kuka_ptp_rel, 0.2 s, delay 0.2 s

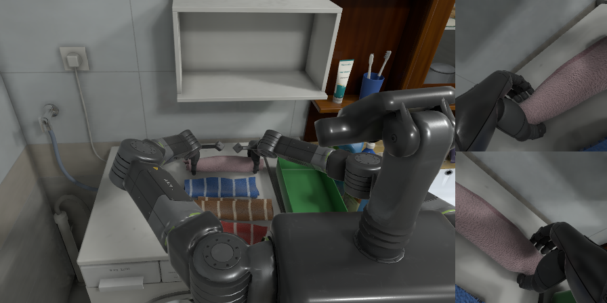R joints 81 -9 -94 34 47 -47 57, 696 72 23, 15 1 -99, 98 10 15, 55, tips 15 12 124, 21 84 126, 4 81 125, -13 81 121, -27 82 109. L joints 95 35 -120 64 66 -28 54, 694 291 23, 14 0 -99, -99 -2 -14, 56, tips 15 -10 125, 21 -83 126, 4 -80 126, -13 -82 122, -27 -80 109. Torso joints 293. Base. Camera -301 249 786, 81 -7 -58, -6 -100 3

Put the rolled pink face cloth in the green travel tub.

R: GRIP(42.3)
R: SET_thumb({thumb_x 0.0, thumb_y 2.3, thumb_z 0.0})
R: SET_index({index_x 0.0, index_y -2.5, index_z 0.0})
R: SET_middle({middle_x 0.0, middle_y -3.0, middle_z 0.0})
R: SET_ring({ring_x 0.0, ring_y -3.0, ring_z 0.0})
R: SET_little({little_x 0.0, little_y -4.7, little_z 0.0})
L: GRIP(43.1)
L: SET_thumb({thumb_x 0.0, thumb_y -2.2, thumb_z 0.0})
L: SET_index({index_x 0.0, index_y 2.5, index_z 0.0})
L: SET_middle({middle_x 0.0, middle_y 3.1, middle_z 0.0})
L: SET_ring({ring_x 0.0, ring_y 2.9, ring_z 0.0})
L: SET_little({little_x -0.1, little_y 2.3, little_z 0.1})
